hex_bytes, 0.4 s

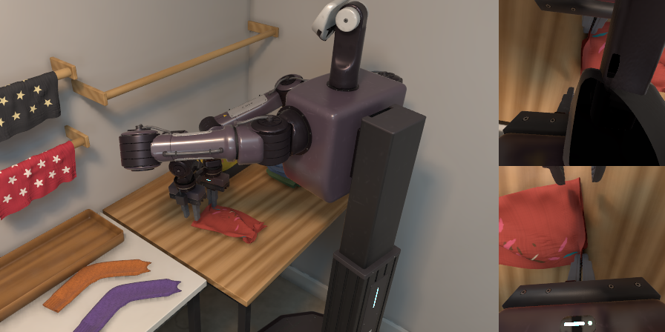R -102 1008 1310, 0 100 -7, -90 3 44, 3. L -163 977 1203, 10 99 5, 90 -7 -44, 30. Base. Camera 1822, 1 54 84, 100 -3 0

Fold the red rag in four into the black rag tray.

800800800800800800FFF81681D9017FB8057E6BAA800800800
